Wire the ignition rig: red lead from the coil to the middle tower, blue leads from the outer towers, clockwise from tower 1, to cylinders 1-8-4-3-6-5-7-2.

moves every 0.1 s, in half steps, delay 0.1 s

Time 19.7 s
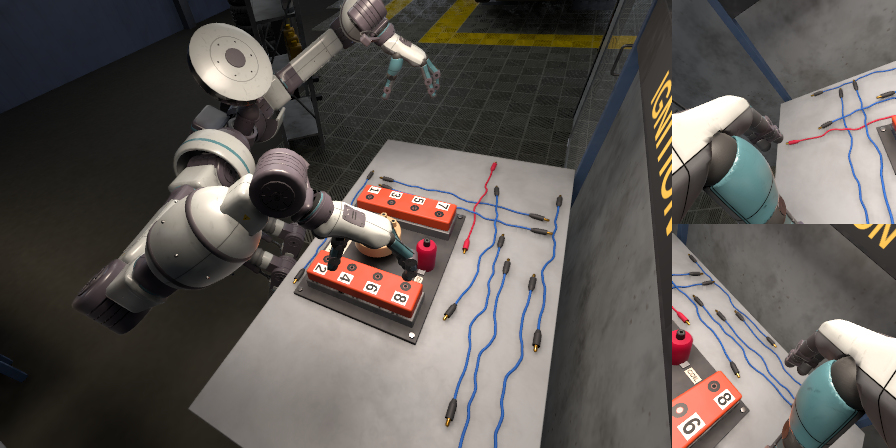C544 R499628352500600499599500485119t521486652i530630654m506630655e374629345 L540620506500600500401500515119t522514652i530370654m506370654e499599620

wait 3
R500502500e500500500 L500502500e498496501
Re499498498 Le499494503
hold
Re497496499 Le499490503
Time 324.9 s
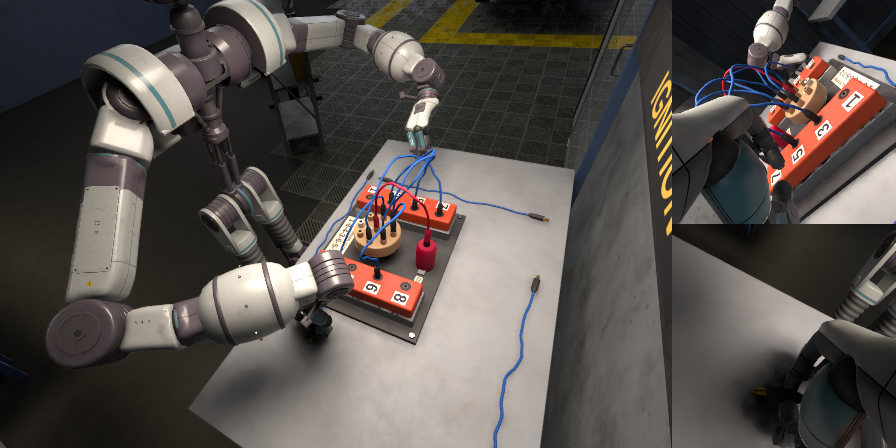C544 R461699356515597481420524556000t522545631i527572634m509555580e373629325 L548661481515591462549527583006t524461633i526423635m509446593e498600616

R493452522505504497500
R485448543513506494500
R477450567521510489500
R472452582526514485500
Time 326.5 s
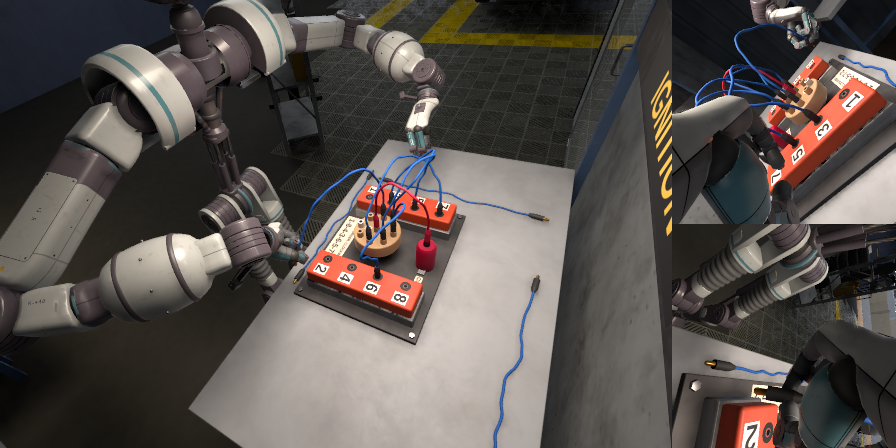C544 R456667396560578518459511591000t522545631i527572634m509555580e335611325 L548661480515591462549527583006t524461633i526423635m509446593e498600616

R547488498524520475500
R557492489524520475500
R567496483524520475500
R576498477525520476500e506566524
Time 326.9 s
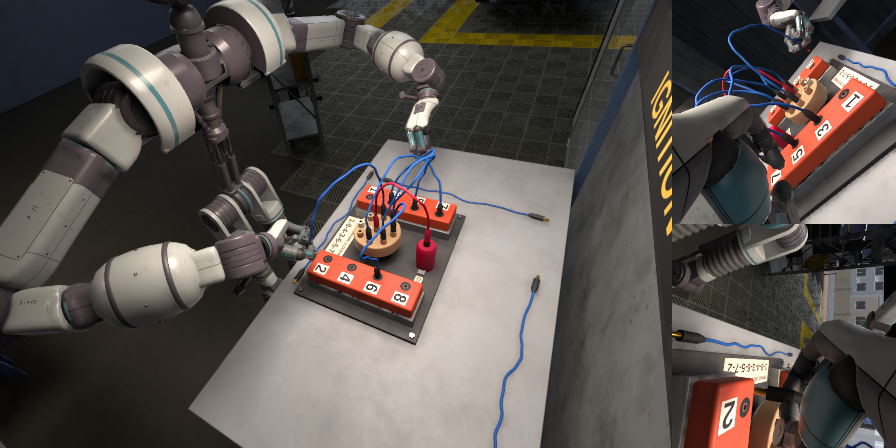C544 R468663396577561520475500597000t522545631i527572634m509555580e330614328 L548661481515591462549527583006t524461633i526423635m509446593e498600615

R581502474524520478500
R578502473522518479500
R566502476519516481500
R547502484513512487500
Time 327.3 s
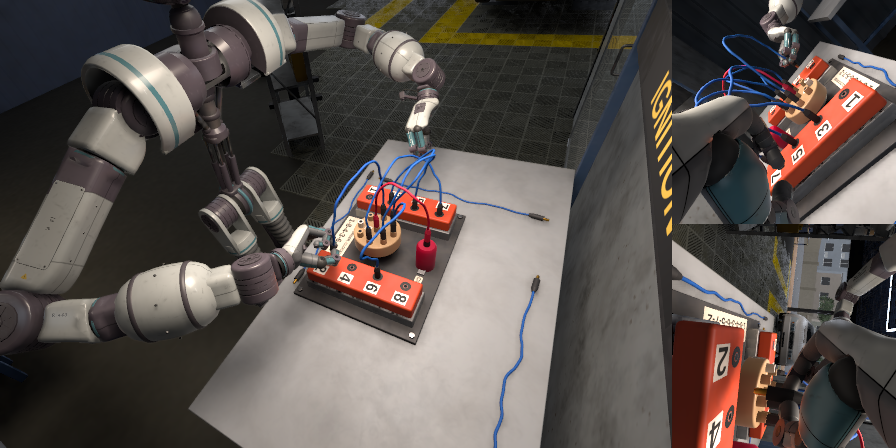C544 R482663391586547519486487598000t522545631i527572634m509555580e333627333 L548661480515591462549526583006t524461633i526423635m509446593e498600616

R523502492
R508502497501504497500
R500500500
hold
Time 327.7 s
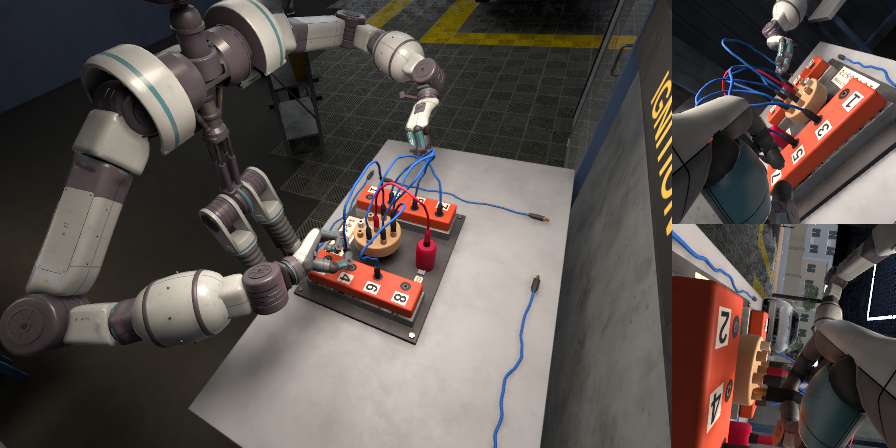C544 R489663389590541517490482598000t522545631i527572634m509555580e335635337 L548661481515591462549526583006t524461633i526423635m509446593e498600616

hold
hold
R504508499502500499500
R509516499e509514506
R510524501e510518508
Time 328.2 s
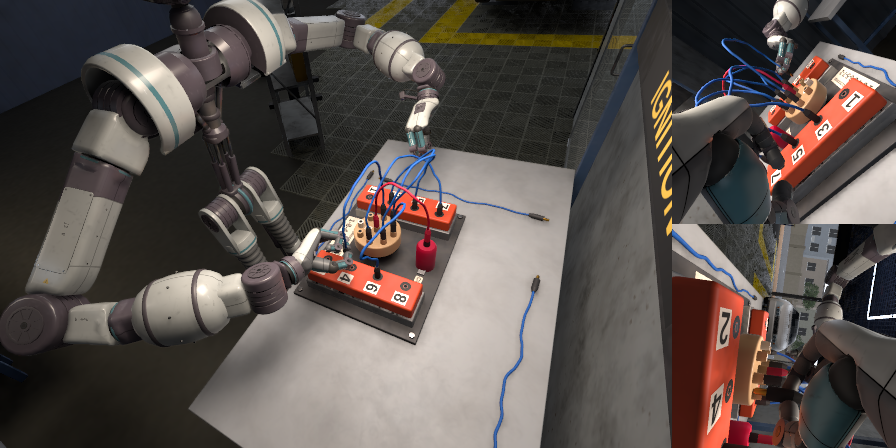C544 R489663389590540516490482598000t522545631i527572634m509555580e335636338 L548661481515591462549526583006t524461633i526423635m509446593e498600615

R507526500502500499500e508518509
R503528501
R500524500
R500516500
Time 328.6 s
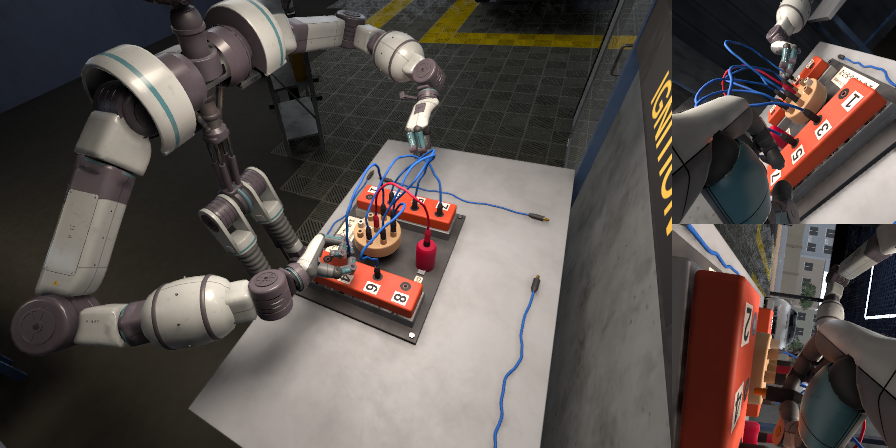C544 R491669389590540517490481598000t522545631i527572634m509555580e336640340 L548661481515591462549526583006t524461633i526423635m509446593e499600616

R500512500
hold
hold
R500502500
